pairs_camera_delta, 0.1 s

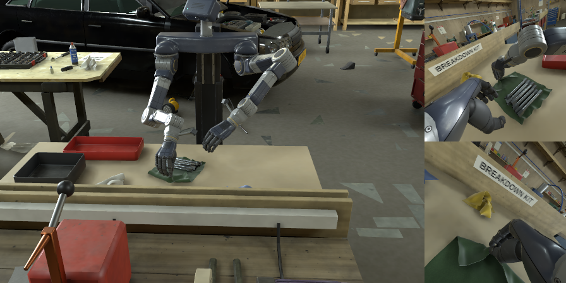R -181 138 1792, 2 98 18, -27 18 -94, 0, tips 17 43 124, 21 54 126, 4 49 125, -13 50 122, -28 52 109. L -9 18 1859, -37 77 52, 68 -16 72, 44, tips 15 -17 124, 21 -76 125, 4 -77 125, -13 -77 122, -27 -79 109. Base. Camera 1744, -1 -90 -43

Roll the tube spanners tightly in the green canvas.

R: position x=-1 y=+5 z=-1 grip=+17 thumb thumb_x=-2 thumb_y=-13 thumb_z=+0 index index_x=+0 index_y=+12 index_z=+0 middle middle_x=+0 middle_y=+13 middle_z=+0 ring ring_x=+0 ring_y=+12 ring_z=+0 little little_x=+0 little_y=+14 little_z=+0 | L: position x=+0 y=+0 z=+0 grip=+1 thumb thumb_x=+0 thumb_y=+1 thumb_z=+0 index index_x=+0 index_y=+0 index_z=+0 middle middle_x=+0 middle_y=+0 middle_z=+0 ring ring_x=+0 ring_y=+0 ring_z=+0 | base forward=+0 left=+0 turn_left=+0.0
